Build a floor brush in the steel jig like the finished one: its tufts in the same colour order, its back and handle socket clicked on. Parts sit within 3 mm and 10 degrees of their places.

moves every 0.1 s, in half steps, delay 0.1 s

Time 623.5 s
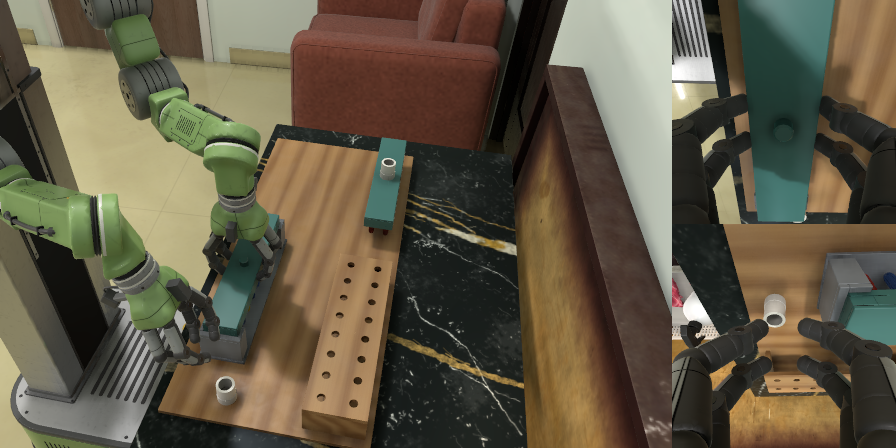C543 R457686384542590493518500598023t518480646i518519647m482519647r482481647e370645433 L469693433500600500598500483052t518533646i518466646m482466646r482533646e422642494

hold
hold
R511504498502500511500t500497500i500503500m500503500r500497500 L500504502t500484496i500525494m500525494r500476494
R522510491503500519500t500492500i500509500m500509500r500491500 L500506502t500494499i500509499m500509499r500491499
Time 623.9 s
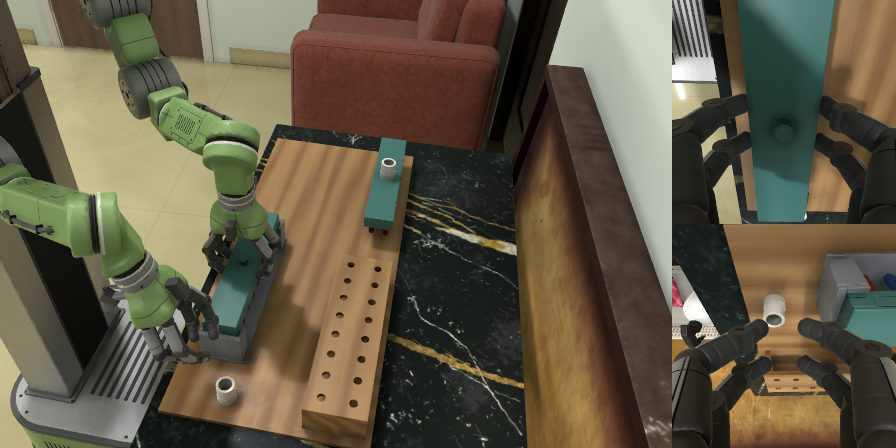C543 R457686384541591493518500598024t518480646i518519647m482519647r482481647e370645434 L468693433500600500598500483052t518533646i518466646m482466646r482533646e422642493

R533512487504500527500t500492500 L500504502t500501500i500499500m500499500r500501500
R537516486505500531500 Lt500501500i500499500m500499500r500501500
R539516486507500534500 Lt500502500i500499500m500499500r500502500
R535516488507500534500 Lt500502500i500499500m500499500r500502500
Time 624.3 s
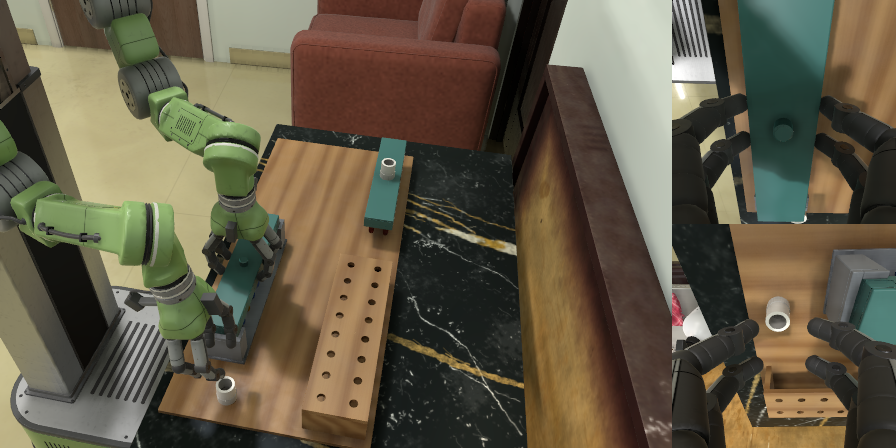C543 R464690381521598496517500598040t518472647i518528647m482527647r482472647e384646423 L468694433500600500598500483056t518535646i518463646m482463646r482535646e422642493

R530518491505500529500 Lt500506500i500495500m500495500r500506500
R524524492504500523500 L498496502t500507500i500492500m500492500r500507500
R515534494502500514500 L497476504i500493500m500494500
R511540498 L499456508i500497500
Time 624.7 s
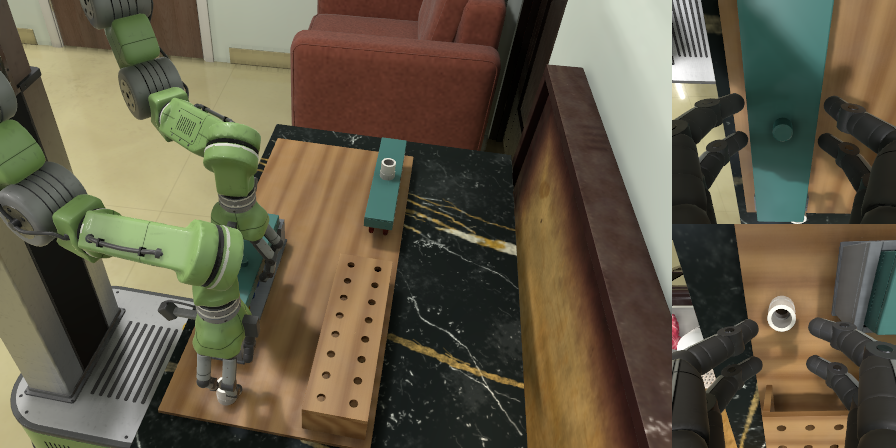C543 R470695379501600500517500598041t518472647i518528647m482528647r482472647e401644414 L468693433500600500598500483067t518541646i518458646m482458646r482541646e422642494

R504528499 L502454525
L508462548
L514474573t500501501
L519482590
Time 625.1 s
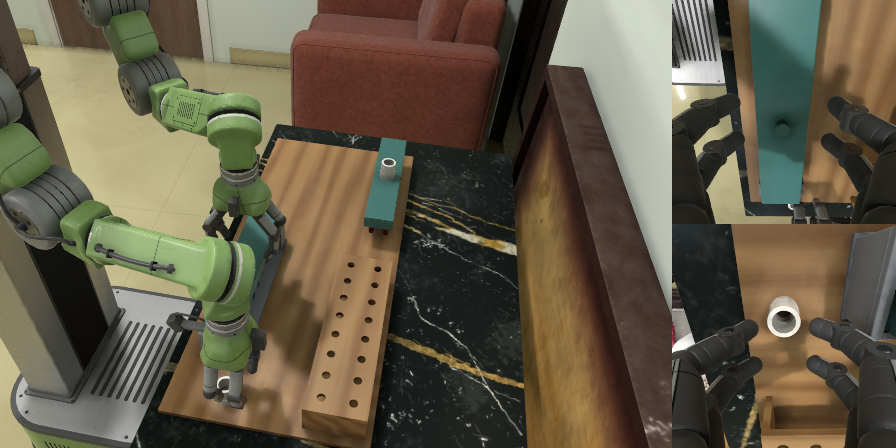C543 R471701378500600500517500598041t518472647i518528647m482528647r482472647e403644413 L470684440500600500598500482071t518543646i518456646m482456646r482543646e422641496

L520486599
L522488601
L522488601
L520486599
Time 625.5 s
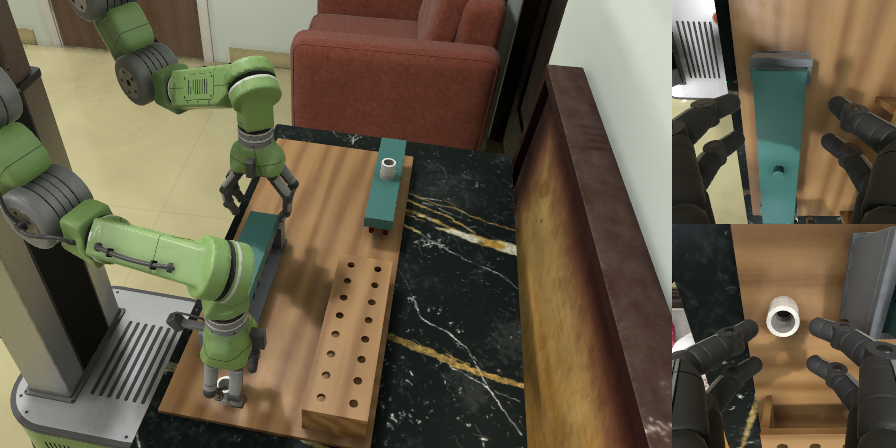C543 R471700378500600500517500598041t518472647i518528647m482528647r482472647e403644413 L475681461500600499598500482072t518544647i518456646m482456646r482543646e418642506

Re500502500 L518486598e480482533
Re500504500 L520488597e481474529
Re502504500 L521488595e486478522
L518490586
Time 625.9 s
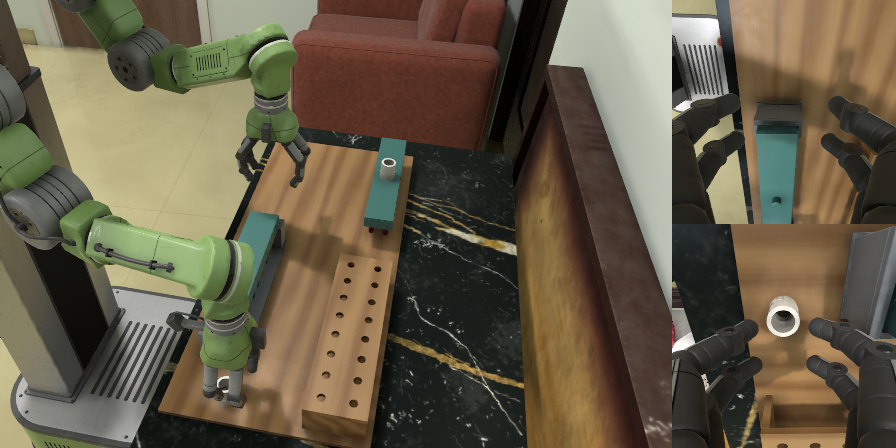C543 R471700378500600500517500598041t518472647i518528647m482528647r482472647e403645413 L479678482500600499598500482072t518544647i518456646m482456646r482543646e413639514

L512492561
L506494537
L501498518
hold
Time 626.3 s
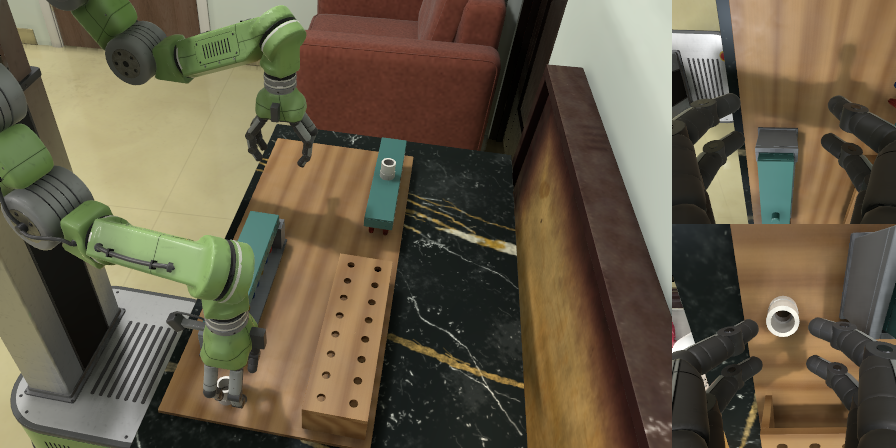C543 R471700378500600500517500598041t518472647i518528647m482528647r482472647e403645413 L482677494500600500598500482072t518544647i518456646m482456646r482543646e412637517

hold
hold
hold
R500516502
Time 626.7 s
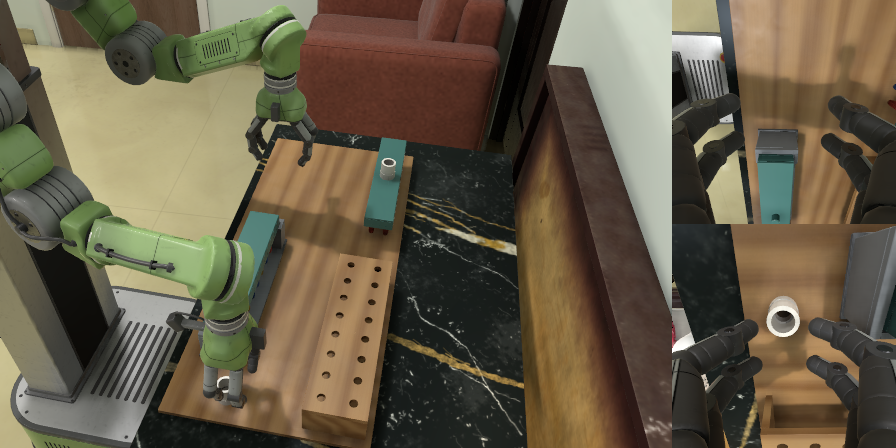C543 R471700378500600500517500598041t518472647i518528647m482528647r482472647e403645413 L482677494500600500598500482072t518544647i518456646m482456646r482543646e412637517

R500532502500500498500
R498530502
R498520500
R498512500
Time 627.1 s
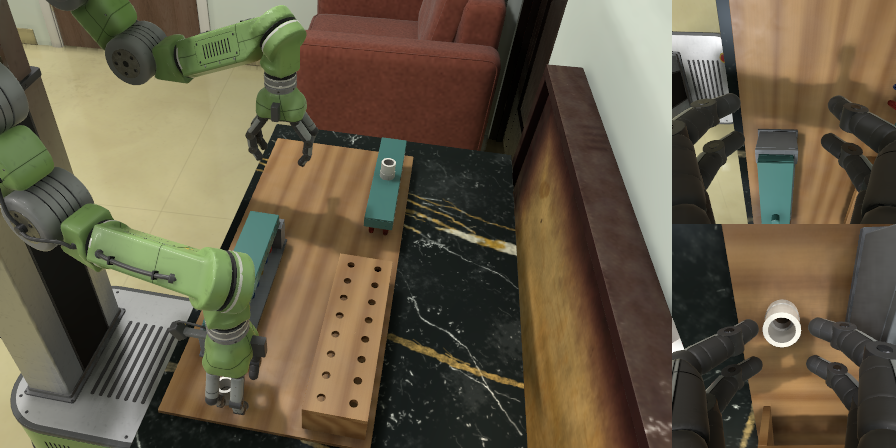C543 R471706378500600500517500598041t518472647i518528647m482528647r482472647e402646414 L482677494500600500598500482072t518544647i518456646m482456646r482543646e412637517

hold
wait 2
R498500502t500505500i500494500m500494500r500506500
R498502502t500511500i500488500m500489500r500511500
R498502500t500512500i500488500m500488500r500512500
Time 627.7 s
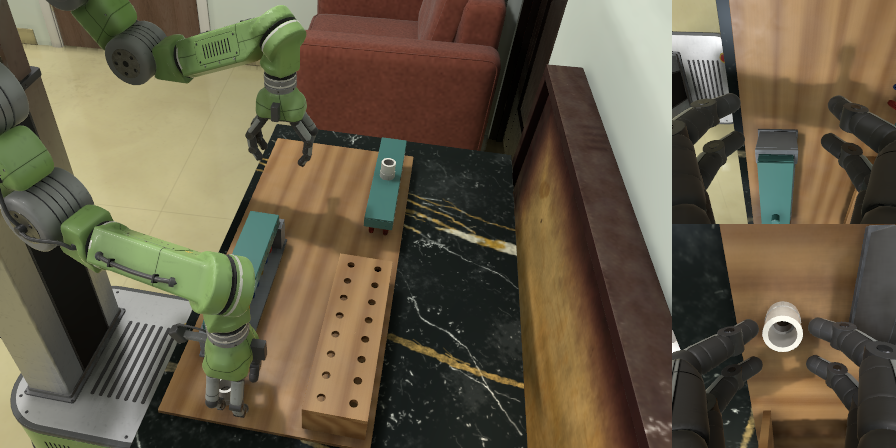C543 R471707378501600500517500598039t518473647i518528647m482527647r482473647e402646414 L482677494500600500598500482072t518544647i518456646m482456646r482543646e412637517

R498500500t500503499i500495499m500495499r500505499
Rt500512495i500480492m500483493r500517493
R498498502t500524488i500464480m500469482r500531482
R498482502t500532483i500456472m500462475r500538475
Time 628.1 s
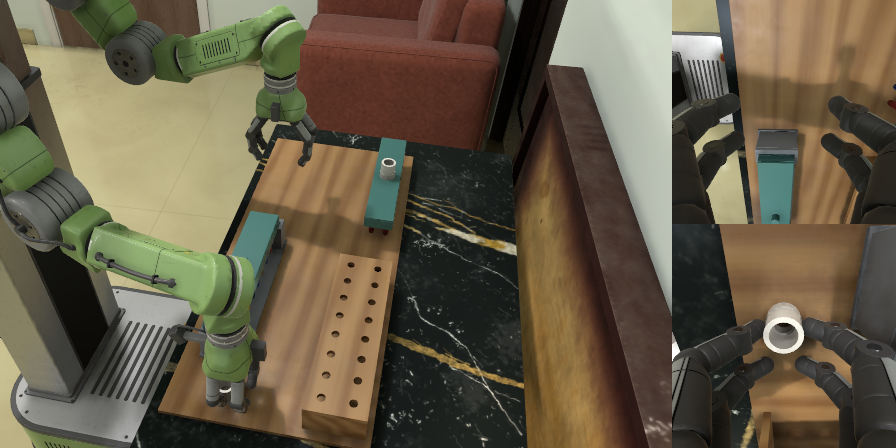C543 R471708378501600500517500598026t518479646i518521647m482515645r482484645e402646414 L482677494500600500598500482072t518544647i518456646m482456646r482543646e412637517

R498464502i500457473m500473482r500527482
R500444500t500533482i500456473m500472482r500527482
R500426500r500527483
R498412502500500502500
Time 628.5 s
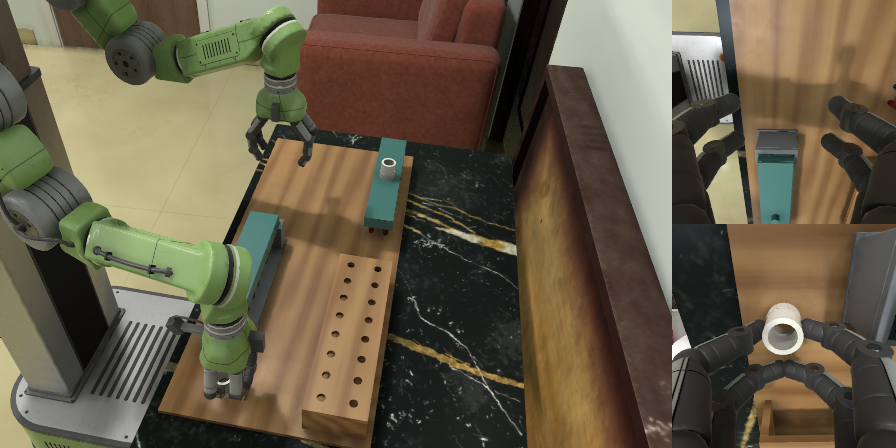C543 R471700378501600500517500598023t518481646i518519646m482505640r482495640e402645414 L482677494500600500598500482072t518544647i518456646m482456646r482543646e412637517

R499408506
R501430531
R500454559
R500476585
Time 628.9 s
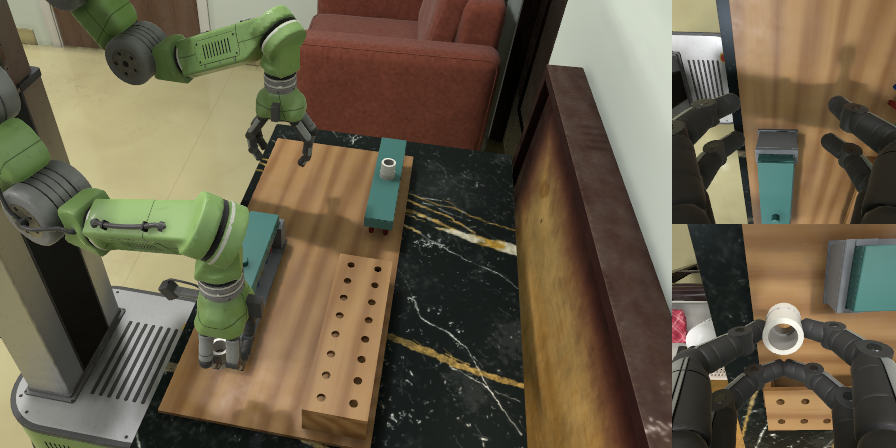C543 R471683381501600500518500598023t518481645i518519646m482504641r482495641e404642413 L482677494500600500598500482072t518544647i518456646m482456646r482543646e412637517

R501492600
R502500606
R502500608
R502500608e490500521
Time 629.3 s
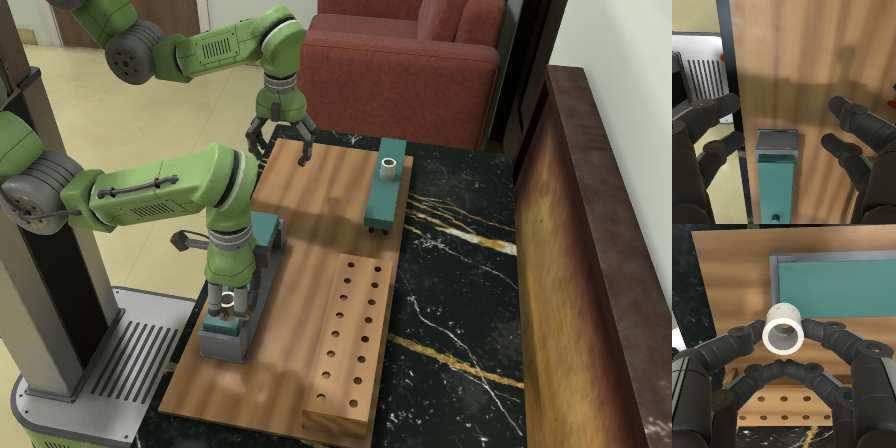C543 R472680401500600499517501598023t518481645i518519646m482504641r482495641e401642419 L482677494500600500598500482072t518544647i518456646m482456646r482543646e412637517

R503500604e495496517
R500500597
R500502585
R500514559
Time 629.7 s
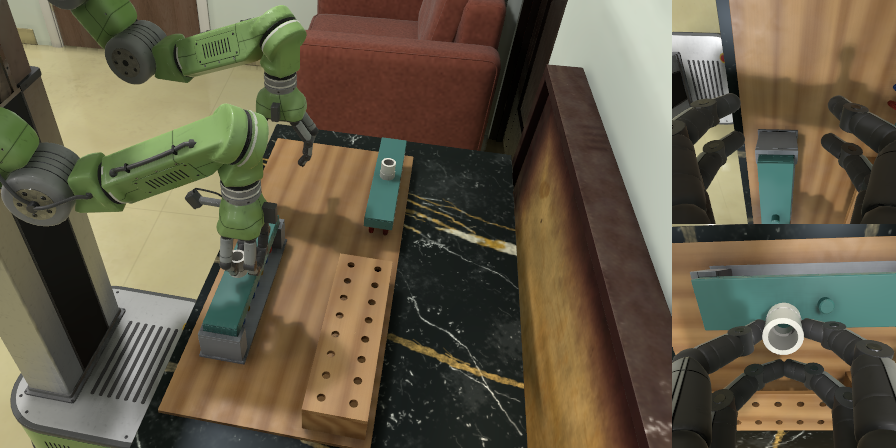C543 R472680424500600499517501598023t518481645i518519646m482504641r482495641e399642423 L482677494500600500598500482072t518544647i518456646m482456646r482543646e412637517

R501522533
R500516514
hold
hold
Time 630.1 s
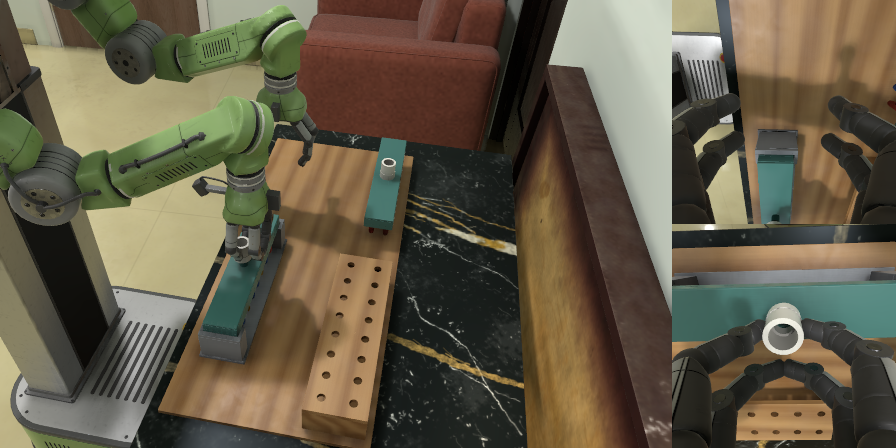C543 R473684433500600499517501598023t518481645i518519646m482504641r482495641e400643424 L482677494500600500598500482072t518544647i518456646m482456646r482543646e412637517

hold
hold
hold
R498498498
hold
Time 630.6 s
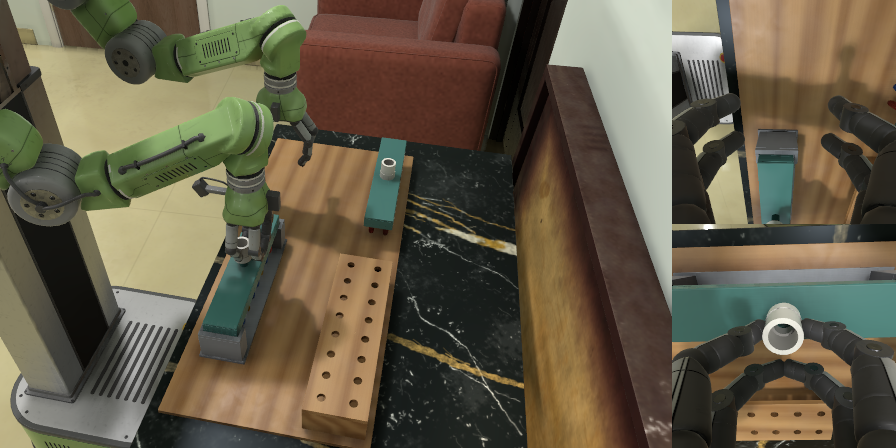C543 R473684433500600500517500598023t518481645i518519646m482504641r482495641e400643424 L482677494500600500598500482072t518544647i518456646m482456646r482543646e412637517

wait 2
R498500500
R500504500
R500506502
R498508502
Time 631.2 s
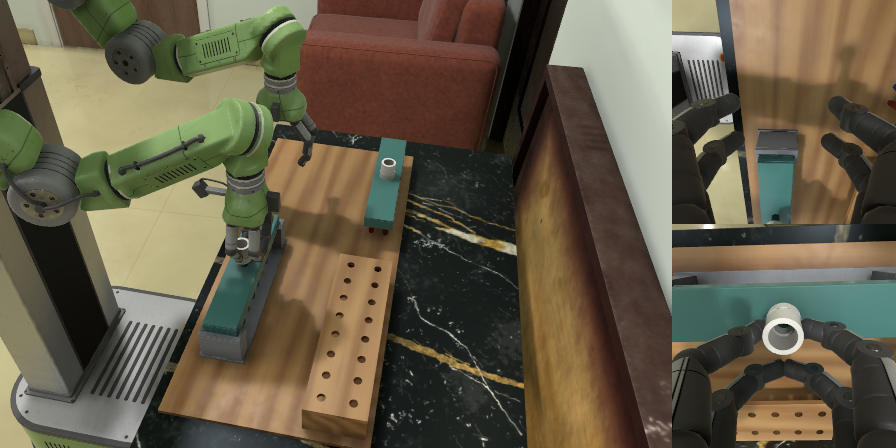C543 R473684432500600500517500598023t518481645i518519646m482504641r482495641e400644424 L482677494500600500598500482072t518544647i518456646m482456646r482543646e412637517

R498508500
R498508500
R498510500
R498510500
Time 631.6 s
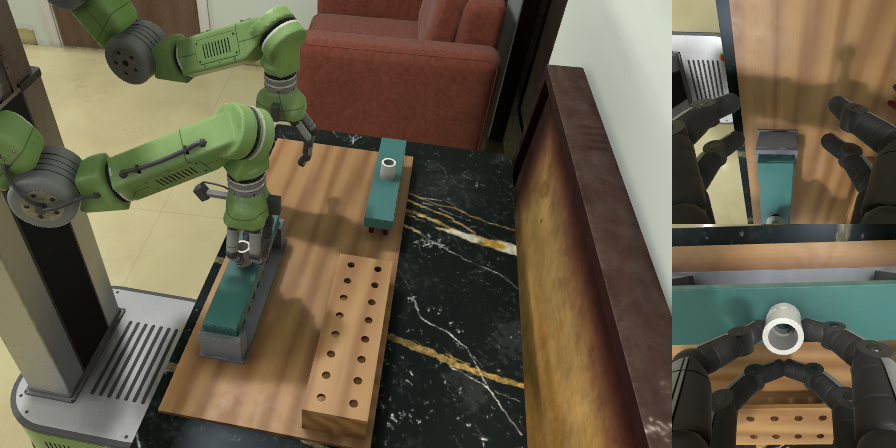C543 R473686432500600500517500598023t518481645i518519646m482504641r482495641e399644424 L482677494500600500598500482072t518544647i518456646m482456646r482543646e412637517

R498510500
R498508500
R498510500
R498514500
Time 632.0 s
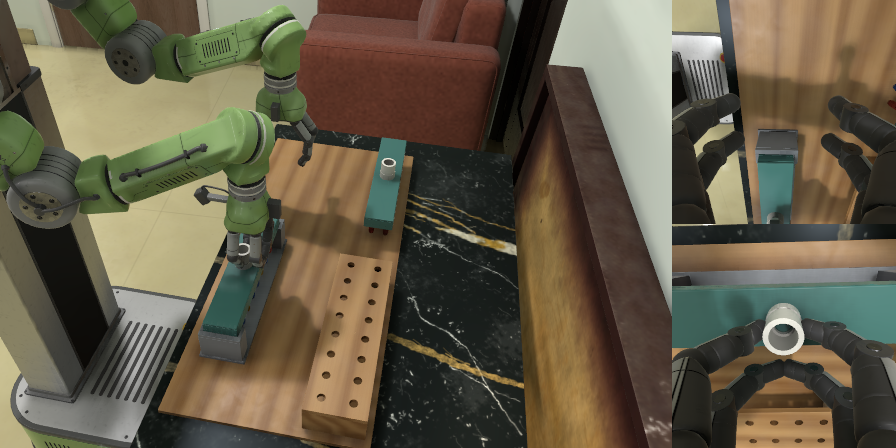C543 R473688432500600500517500598023t519481645i518519645m482504641r482495641e399645424 L482677494500600500598500482072t518544647i518456646m482456646r482543646e412637517

R496518499
R496522499
R496526499 L502500500
R496528499
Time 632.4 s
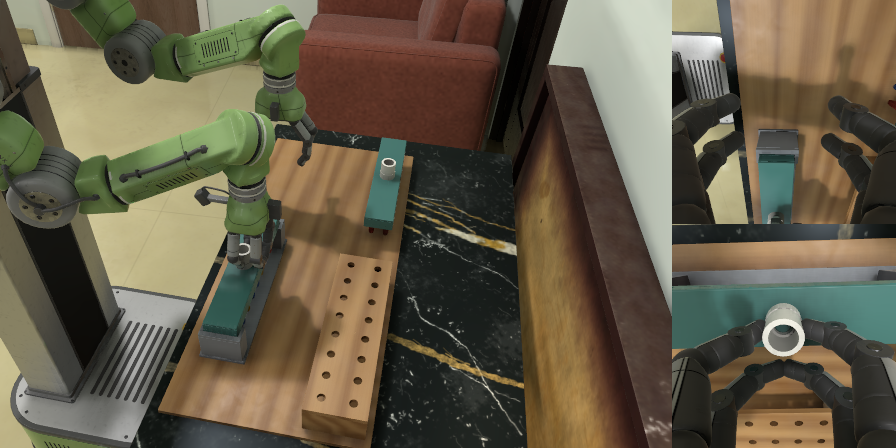C543 R473688432500600500517500598022t519481645i518519645m482504641r482495641e399645424 L481676494500600500598500482072t518544647i518456646m482456646r482543646e412637517

R494528499
R502500498500500500500
hold
R502504500
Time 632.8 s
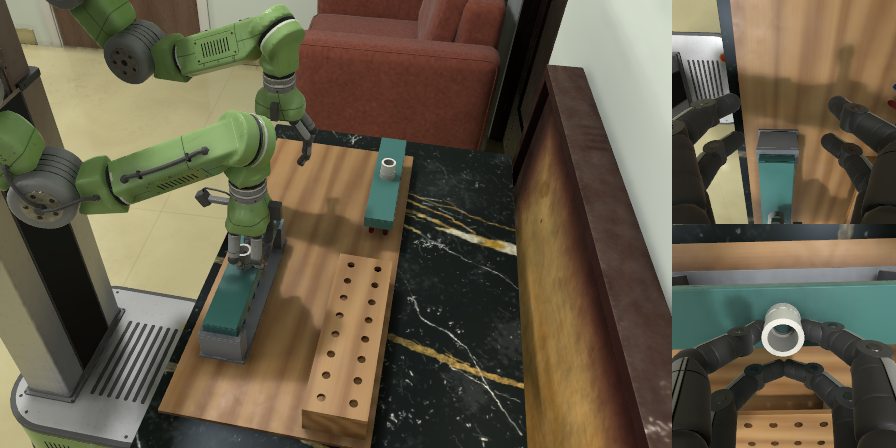C543 R473688432499600501517500599021t519481645i518518645m482504641r482495641e400645424 L481677494500600500598500482072t518544647i518456646m482456646r482543646e412637517

hold
hold
hold
hold
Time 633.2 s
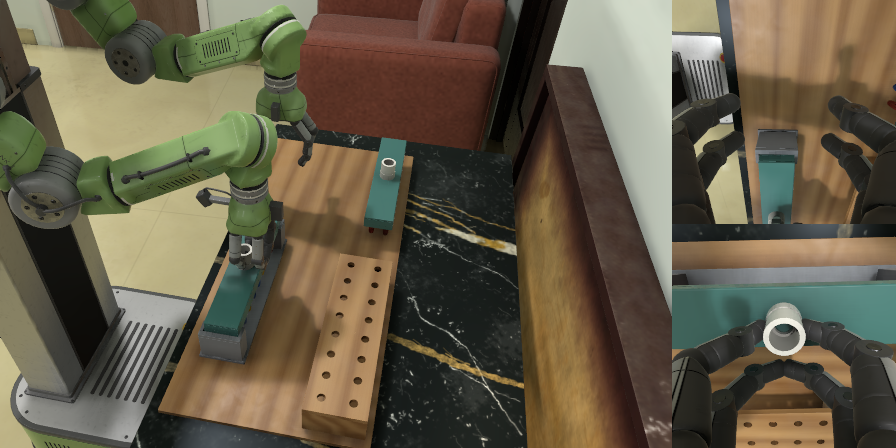C543 R474688432500600501517499599021t519482645i518518645m482504641r482495641e400645424 L482677494500600500598500482072t518544647i518456646m482456646r482543646e412637517

R498498502
R498494502494502499500
R498494502t500531484i500456472
hold
hold
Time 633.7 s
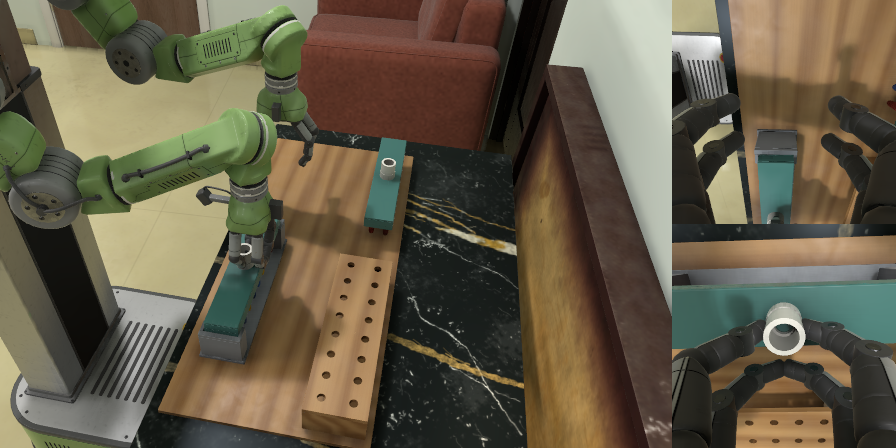C543 R474688432500600499518501598021t518482645i518518645m482504641r482495641e399645424 L482677494500600500598500483072t518544647i518456646m482456646r482543646e412637517

hold
R498502502t500524489i500465481m500479487r500522487
R498506502t500508497i500487495m500492496r500508496
Rt500500499i500501500m500500501r500500501
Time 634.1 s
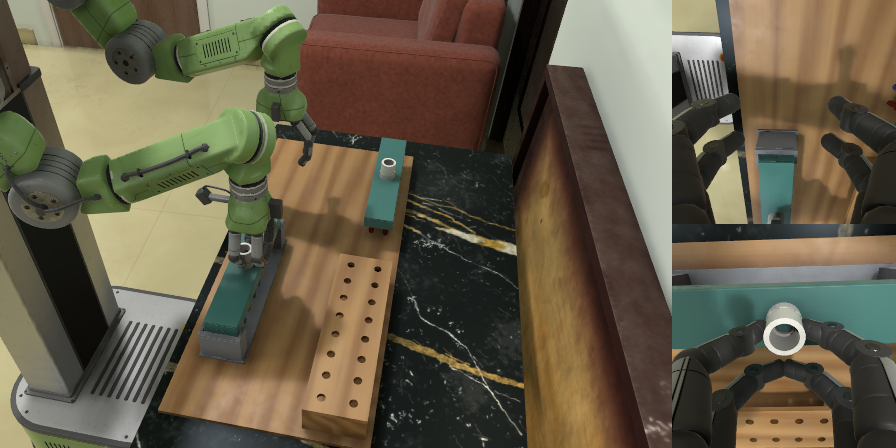C543 R474688432500600499518501598021t519481645i518518645m482505641r482495641e399645424 L482677494500600500598500482072t518544647i518456646m482456646r482543646e412637517

Rt500499499i500502500m500501500r500499500
R498504500t500499500i500503501m500501500r500499500
Rt500499500i500504501m500501499r500498499
R498502500t500495500i500509501m500508501r500492501
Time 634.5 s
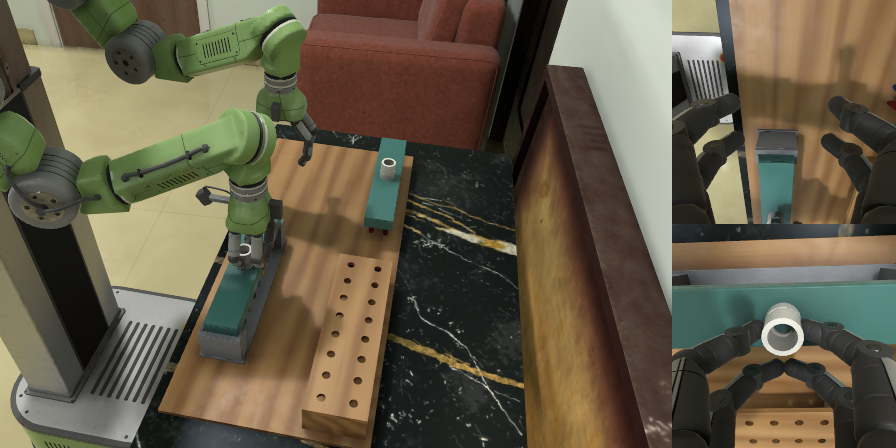C543 R474688432500600499518501598024t519478645i518518645m482507642r482493642e399645424 L482677494500600500598500482072t518544647i518456646m482456646r482543646e412637517

Rt500488500i500517502m500519503r500482503
Ri500517501m500520504r500481504
R498494500t500495501i500508501m500516504r500484504
R498474500t500500501i500501500m500509502
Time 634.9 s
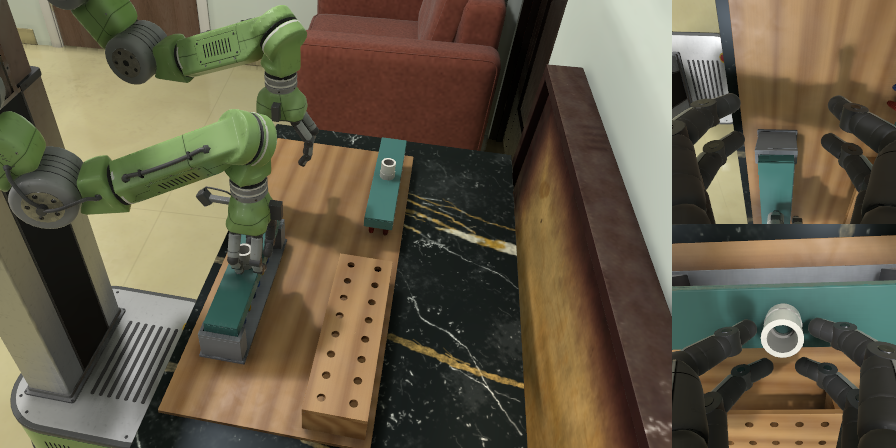C543 R473689432500600499518501598047t519468646i518531646m482521644r482479644e399645424 L482677494500600500598500482072t518544647i518456646m482456646r482543646e412637517

R498454500i500497500m500505501r500495501
R497444493
R495444481
R490454454m500501500r500499500
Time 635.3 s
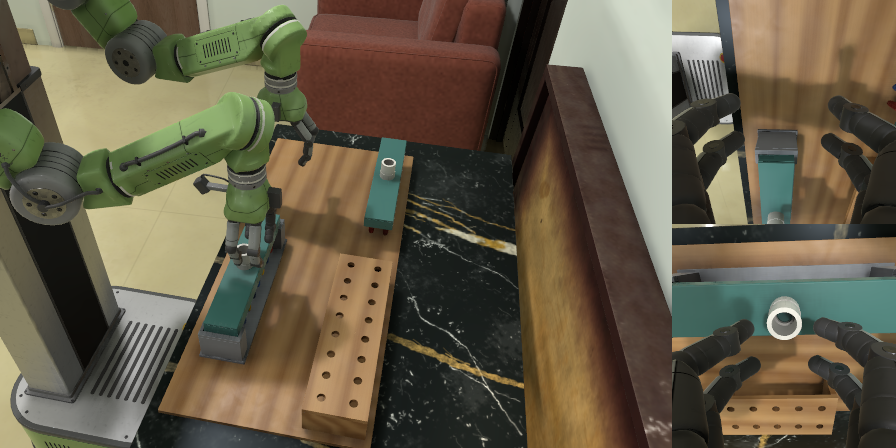C543 R473680432500600499518501598048t519468647i518532646m482530646r482470646e401642424 L482677494500600500598500482072t518544647i518456646m482456646r482543646e412637517

R482466426
R477474409
R477476405
R477476405
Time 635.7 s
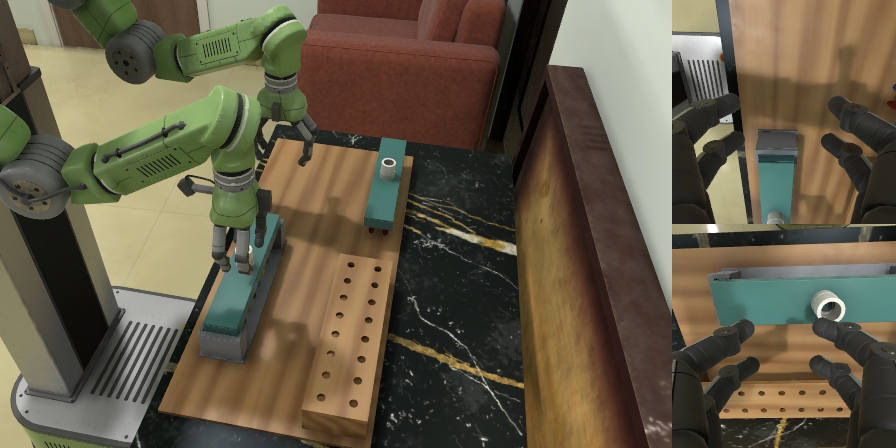C543 R470672417500600499518501598047t519468647i518531646m482531646r482469646e398638422 L482677494500600500598500482072t518544647i518456646m482456646r482543646e412637517

R481476410
R485480431
R490488454
R493494479
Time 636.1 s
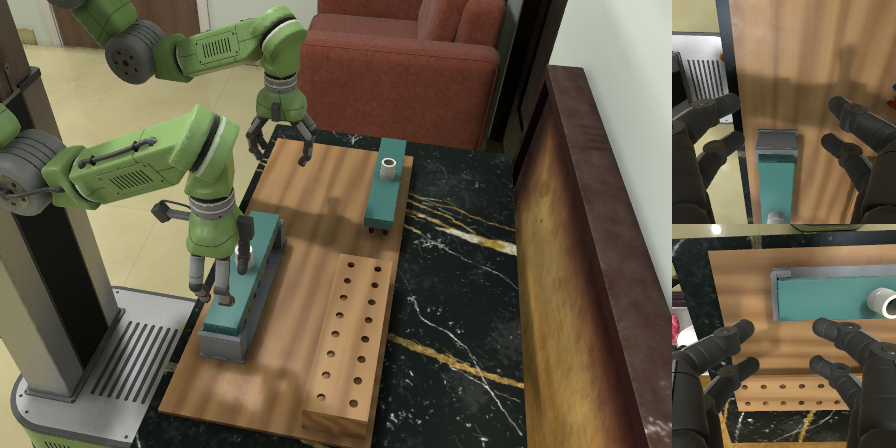C543 R466667399500600499518501598047t519468647i518531646m482531646r482469646e397633419 L482677494500600500598500482072t518544647i518456646m482456646r482543646e412637517

hold
hold
hold
R498498500
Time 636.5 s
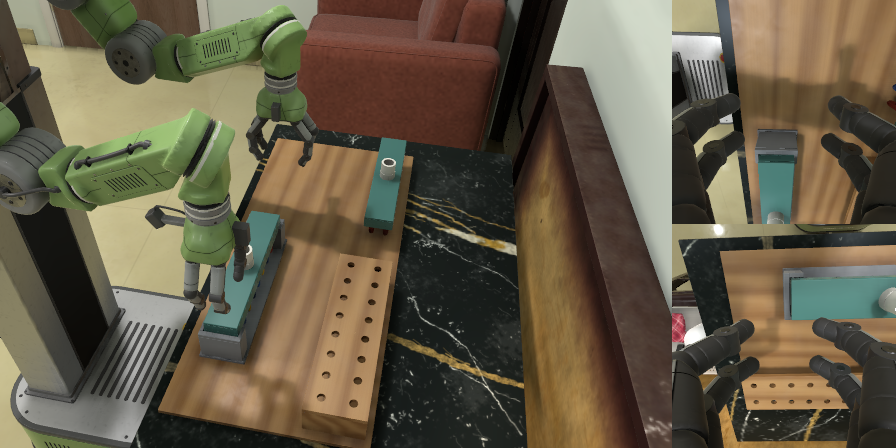C543 R466667396500600499518501598047t519468647i518531646m482531646r482469646e397632419 L482677494500600500598500482072t518544647i518456646m482456646r482543646e412637517

hold
hold
hold
hold
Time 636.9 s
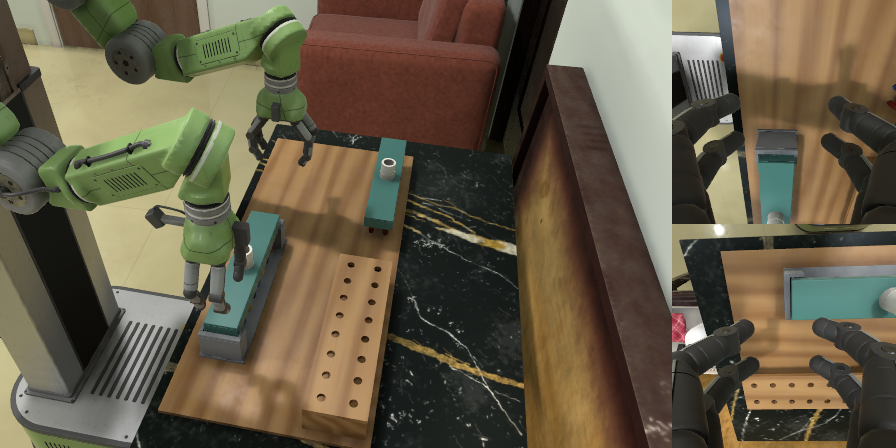C543 R466666396500600499518501598047t519468647i518531646m482531646r482469646e397632419 L482677494500600500598500482072t518544647i518456646m482456646r482543646e412637517

hold
hold
hold
hold
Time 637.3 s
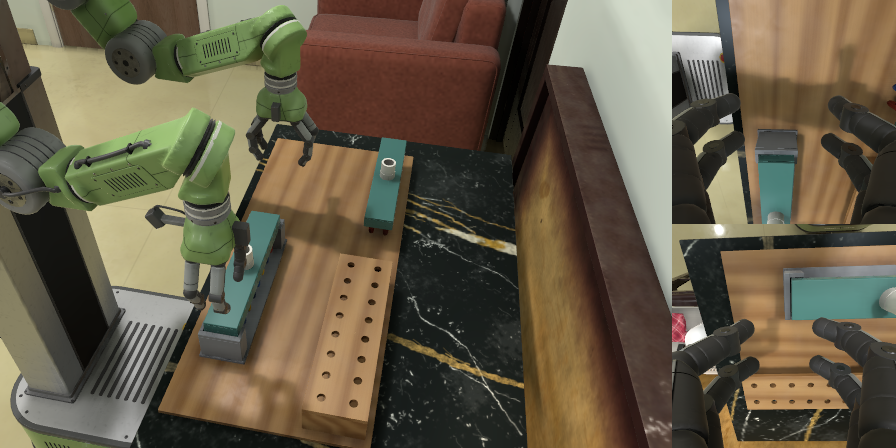C543 R466667396500600499518501598047t519468647i518531646m482531646r482469646e397632419 L482677494500600500598500482072t518544647i518456646m482456646r482543646e412637517

done
